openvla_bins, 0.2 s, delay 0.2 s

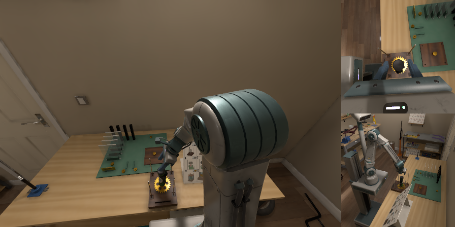R -54 268 608, -49 75 44, -10 -55 83, 54. Base. Camera 810, 0 -83 -55

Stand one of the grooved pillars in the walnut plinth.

128 128 128 128 128 128 125 126 128 128
